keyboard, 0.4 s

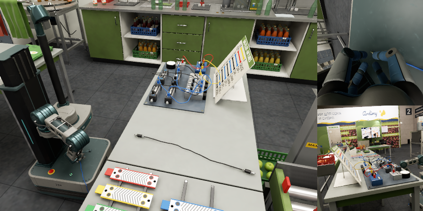R -621 1276 1149, -26 69 68, -50 51 -70, 27, tips 0 -24 157, 22 0 156, 0 22 156, -22 0 156. Base. Camera 1584, 0 59 81, 100 1 0

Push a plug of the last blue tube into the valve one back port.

> a6 f13 w13 k1 e1 l1 thumb 0 -2 1 index 4 0 2 middle 0 4 2 ring -3 0 2
